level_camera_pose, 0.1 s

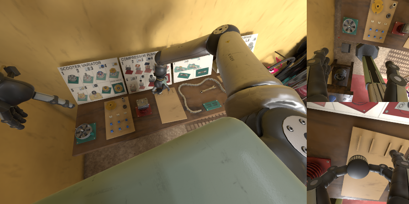R 49 654 524, 1 100 2, 87 -1 49, 39, tips 0 -29 128, 23 78 145, 0 28 130, -23 78 145. L -370 319 164, 0 100 0, 92 0 39, 126, tips 0 76 145, 23 -74 147, 0 -74 147, -23 -74 147. Base. Head -23 57. Camera 740, 0 84 54, 100 0 0
R512664381501600502587499549039t500500500i500500500m500500500r500500500 L408580291500600500592500539126t500500500i500500500m500500500r500500500 B500500500 E500500

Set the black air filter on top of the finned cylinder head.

R508656376500600502582499558024t500505498m500489496
